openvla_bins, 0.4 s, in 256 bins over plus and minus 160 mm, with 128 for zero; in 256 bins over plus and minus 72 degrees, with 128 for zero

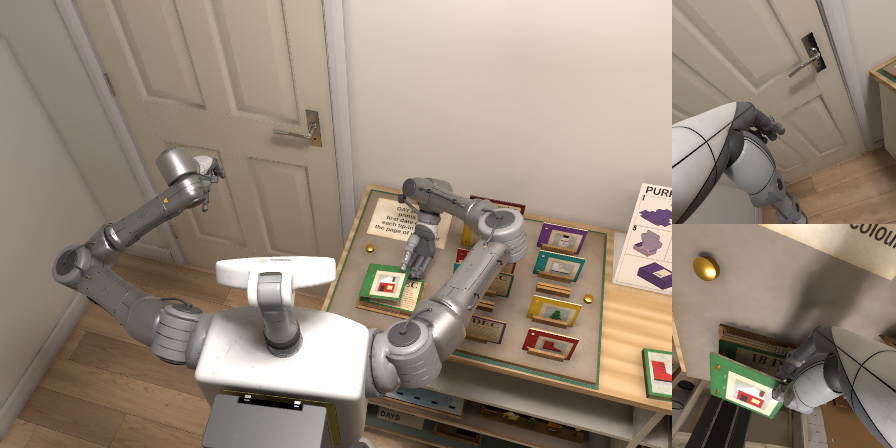R 191 129 1721, -51 76 -40, 31 60 74, 0, tips 17 44 134, 25 57 136, 6 58 135, -11 58 131. L -334 -91 1686, 6 63 78, -15 77 -61, 104, tips 9 10 133, 25 -112 135, 7 -113 135, -11 -113 131. Base. Camera 1523, -6 -63 -78

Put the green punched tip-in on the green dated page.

127 133 135 126 134 123 0 128 128 128 128 128 128 128 128 128 128 128 128 128 128 128 128 128 128 255 128 128 128 128 128 128 128 128 128 128 128 128 128 128 128
